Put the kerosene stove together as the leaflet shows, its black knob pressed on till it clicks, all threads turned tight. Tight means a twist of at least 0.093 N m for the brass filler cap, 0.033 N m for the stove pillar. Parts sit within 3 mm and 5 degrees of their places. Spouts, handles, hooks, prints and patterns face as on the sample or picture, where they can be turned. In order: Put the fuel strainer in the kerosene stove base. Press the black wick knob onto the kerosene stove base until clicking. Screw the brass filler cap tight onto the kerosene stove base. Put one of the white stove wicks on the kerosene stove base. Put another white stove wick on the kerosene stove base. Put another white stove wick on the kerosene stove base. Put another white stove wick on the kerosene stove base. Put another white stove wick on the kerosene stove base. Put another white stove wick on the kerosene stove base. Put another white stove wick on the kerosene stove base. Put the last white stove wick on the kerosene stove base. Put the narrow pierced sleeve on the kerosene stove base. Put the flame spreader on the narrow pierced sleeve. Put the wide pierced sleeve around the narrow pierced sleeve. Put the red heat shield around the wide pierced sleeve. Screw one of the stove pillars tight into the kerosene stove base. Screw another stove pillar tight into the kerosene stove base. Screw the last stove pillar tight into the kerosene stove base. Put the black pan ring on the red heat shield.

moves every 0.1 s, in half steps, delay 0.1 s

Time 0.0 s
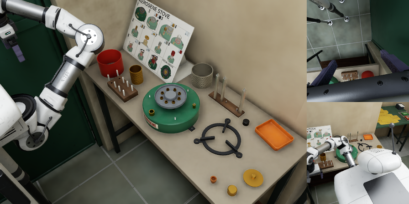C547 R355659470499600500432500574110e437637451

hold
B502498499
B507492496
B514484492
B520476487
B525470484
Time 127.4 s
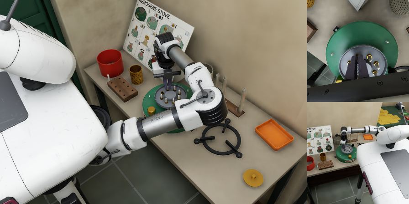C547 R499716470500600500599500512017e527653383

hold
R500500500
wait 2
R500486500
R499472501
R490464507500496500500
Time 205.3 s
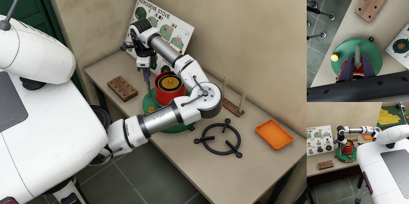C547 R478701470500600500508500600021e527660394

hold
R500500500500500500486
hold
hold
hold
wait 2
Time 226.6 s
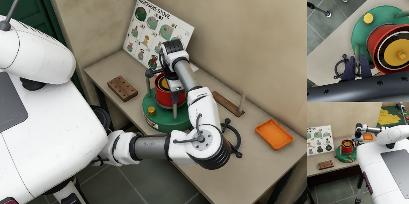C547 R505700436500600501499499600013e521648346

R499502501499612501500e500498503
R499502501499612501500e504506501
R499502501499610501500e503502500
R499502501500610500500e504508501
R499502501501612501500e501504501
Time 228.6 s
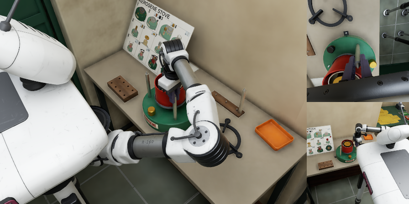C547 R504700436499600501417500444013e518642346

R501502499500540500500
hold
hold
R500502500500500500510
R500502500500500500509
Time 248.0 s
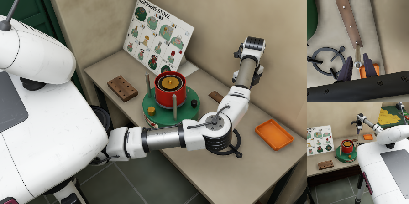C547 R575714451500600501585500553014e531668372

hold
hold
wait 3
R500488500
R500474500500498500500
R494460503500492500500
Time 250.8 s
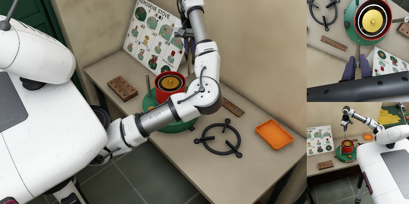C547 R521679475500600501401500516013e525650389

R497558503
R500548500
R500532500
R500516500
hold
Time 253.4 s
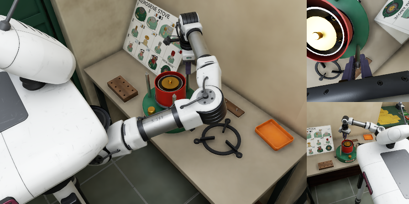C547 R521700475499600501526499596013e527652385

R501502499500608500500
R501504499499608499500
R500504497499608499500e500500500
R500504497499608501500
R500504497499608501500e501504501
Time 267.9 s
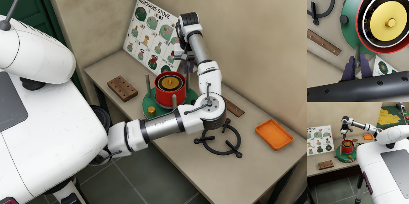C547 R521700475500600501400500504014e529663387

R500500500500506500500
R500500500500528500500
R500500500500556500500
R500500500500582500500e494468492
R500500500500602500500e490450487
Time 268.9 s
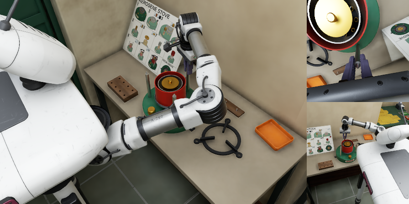C547 R521700475500600501490499599013e527652385

R500500500500612500500
R500500500500612500500
R500500500500610500500
R500500500500612500500e497492497
R500500500500612500500e504512501
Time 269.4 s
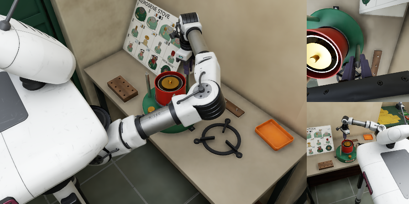C547 R521700475500600500574500567013e525647384

R500500500500612500500
R500500500500612500500e500500500
R500500500500610500500e503506500
R500500500500610500500
R500500500500612500500e500502500
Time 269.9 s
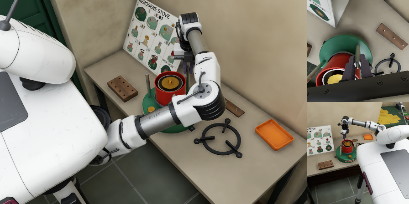C547 R521700475499600500595501470013e525647384

R500500500500612500500e500502500
R500500500500612500500e499496499
R500500500500612500500e503506500
R500500500500610500500
R500500500500610500500e500500500
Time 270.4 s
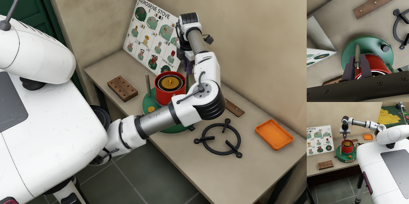C547 R521700475499600501511501401013e525648384

R500500500500612500500e501504501
R500500500500612500500
R500500500500612500500
R500500500500608500500e500500500
R500500500500592500500
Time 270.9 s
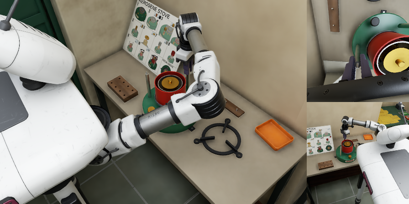C547 R521700475500600501420500440013e525646384

R501500499500572500500e499498499
R500500500500542500500
hold
hold
hold
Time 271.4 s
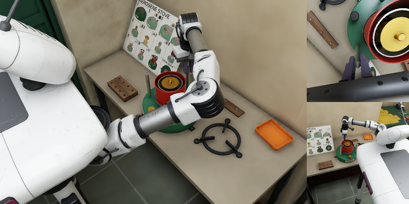C547 R521700475500600501405500470013e524646384

R500500500500500500510
R500500500500500500508
hold
hold
hold
hold
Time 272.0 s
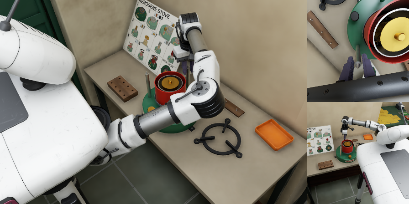C547 R521700475500600501405500470021e524646384

R500500500500486500500
R500500500500460500500
R500500500500430500500
R500500500500408500500
R500500500500396500500
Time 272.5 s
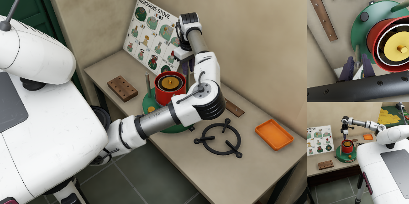C547 R521700475500600501429500430021e525649384

R500500500500392500500
R500500500500392500500
R500500500500392500500e509528505
R500500500501392499500
R500500500501390499500
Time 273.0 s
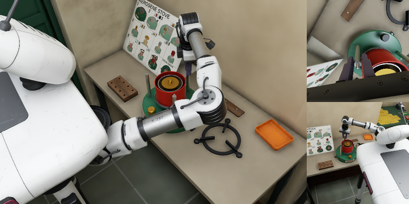C547 R521700475500600501522501402021e528656385

R500500500499400499500
R499500501500418500500
R500500500500446500500
R501500499500476500500
hold
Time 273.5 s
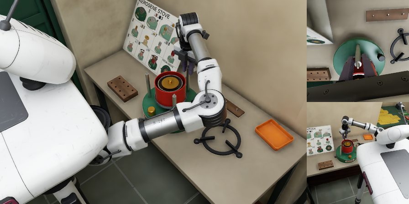C547 R521700475500600501575501434021e528659386

hold
R500500500500500500486
hold
hold
hold
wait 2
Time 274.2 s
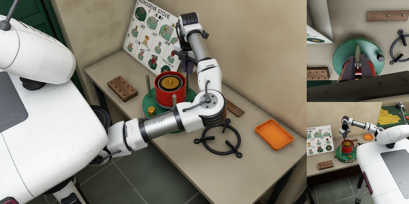C547 R521700475500600501576501435013e528659386

R500500500500514500500
R500500500500538500500
R500500500500564500500e499494499
R500500500500584500500
R500500500500594500500
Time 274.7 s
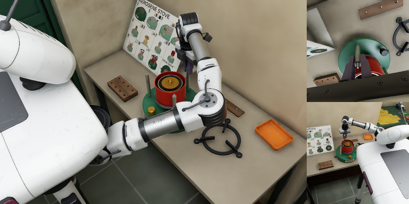C547 R521700475500600501540501409013e528657385

R500500500500598500500
R500500500500600500500
R500500500500602500500
R500500500500602500500
R500500500500602500500e494482497
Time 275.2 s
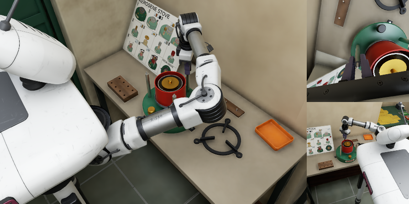C547 R521700475500600501444501417014e526650384

R500500500501592501500
R501500499500578500500
R501500499500554500500
R500500500500524500500
hold
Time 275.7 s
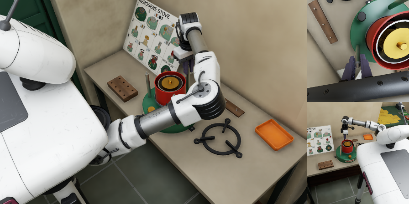C547 R521700475500600501412500453013e525647384

R500500500500502500500
hold
R500500500500502500512
hold
hold
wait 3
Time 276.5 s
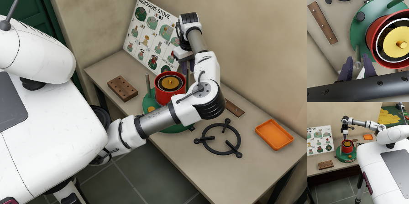C547 R521700475500600501411500454025e525647384

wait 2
R500490500
R500474500
R500452500
R500440497500498500496
R505448491500490500500
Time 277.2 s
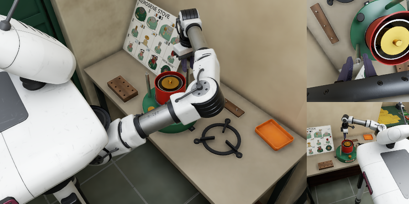C547 R521691475500600501411500454025e523643384

R512466484500480500500
R522486471500466500500
R528502460500452500500
R534518450500436500500
R540530444500426500500
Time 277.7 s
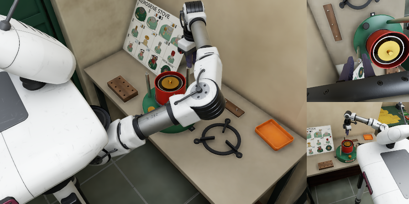C547 R527688466500600501435501424021e525645376

R541536443500422500500e517550447
R540540441500420500500
R541542443500418500500
R541544443499418499500
R539544443499418499500
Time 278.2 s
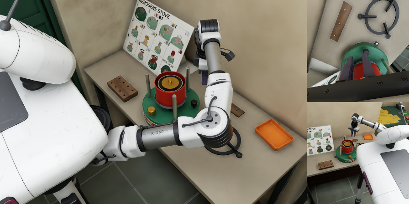C547 R537698452500600501497501400021e528658361

R539544443500418500500e495520448
R541542443500420500500e491512446
R541540443500420500500
R537540447500424500500
R533538451499430499500
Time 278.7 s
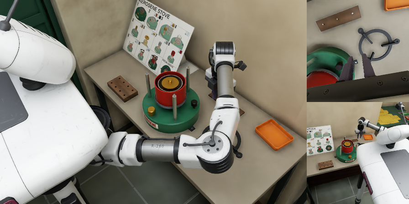C547 R549711435500600501571501429021e526665348

R526532461499444499500
R519528471500460500500
R512528484500476500500
R506524494500490500500
R501514499
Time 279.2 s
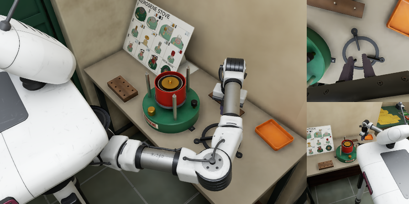C547 R554718428500600501590500456021e525671342

hold
hold
hold
R500510500
R500522500
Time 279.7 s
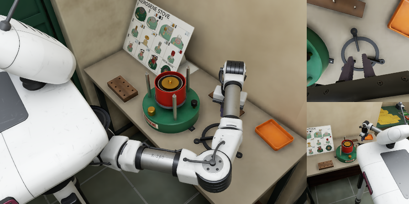C547 R554721428500600501590500456021e525671342

R499540499
R499554499
R499560499
R499558499
R499552499
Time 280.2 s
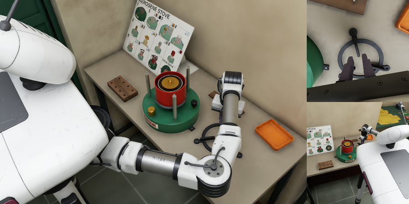C547 R554735428500600501590500456021e525678341

R500544500
R500534500
R500524500
R500512500
R500504500
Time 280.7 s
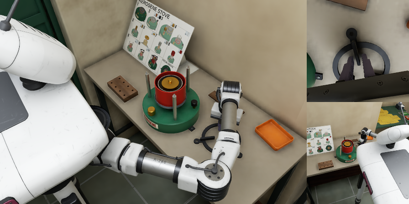C547 R554742428500600500590500456021e525682341

hold
R500500500500500500478
hold
hold
hold
hold
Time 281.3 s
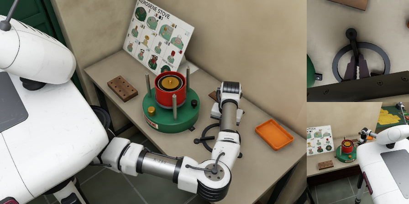C547 R554742428500600500590500456007e525682341

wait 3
R500486500e500500500
R500468500
R500438500
R499410499
R499392501
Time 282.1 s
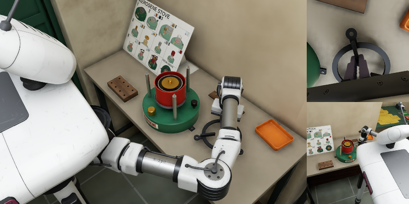C547 R554728428500600501590500456007e525677341

R496388504499502501500
R489388509499508501500
R483390512499514499500e495428517
R479392516499516499500e489414517
R475394520500518500500e489422523
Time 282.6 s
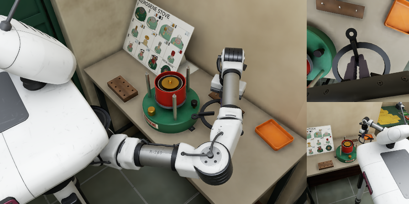C547 R550698431500600501585500447007e524659344

R464410532499518501500e492440531
R450434543499518501500e496454538
R433458558500518500500e499462544
R422476567500518500500e504474551
R418486571499516501500e508486561
